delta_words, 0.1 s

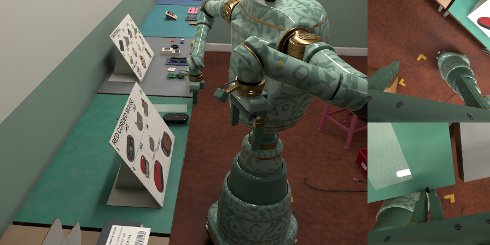R 50 893 1612, 0 100 1, 11 -1 99, 6. L 153 526 781, 0 100 0, -31 0 95, 110. Base. Camera 903, 0 53 85, 100 1 0

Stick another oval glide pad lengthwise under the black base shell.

R left 1 tipaway 0 open 1 L left 1 B500500500
